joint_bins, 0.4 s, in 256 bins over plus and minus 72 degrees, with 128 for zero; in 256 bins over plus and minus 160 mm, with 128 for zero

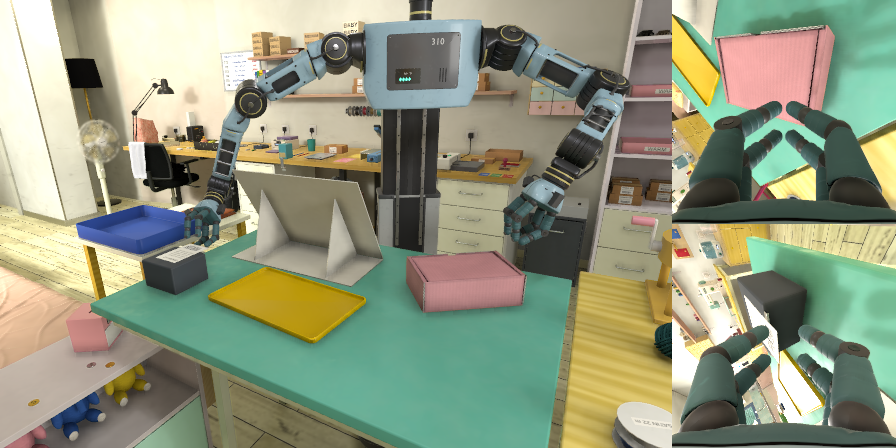R joints 13 71 -121 51 -81 -70 37, 216 -651 82, 85 -11 -52, -47 27 -84, 30, tips 19 -23 131, 19 23 131, -19 24 131, -19 -23 131. L joints 44 55 -72 95 90 -55 -55, 438 167 158, 0 -50 -87, -12 86 -50, 3, tips 19 10 131, 19 -10 131, -19 -9 131, -19 10 131. Torso joints 866. Base. Camera 1327 -213 493, -95 -3 -32, -2 100 -3

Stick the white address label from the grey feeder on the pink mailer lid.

132 128 129 128 126 133 128 54 128 131 127 128 123 127 128 123 127 128 133 127 128 128 128 128 128 128 128 7 128 128 128 128 128 128 128 128 128 128 128 128 128 128 128 128
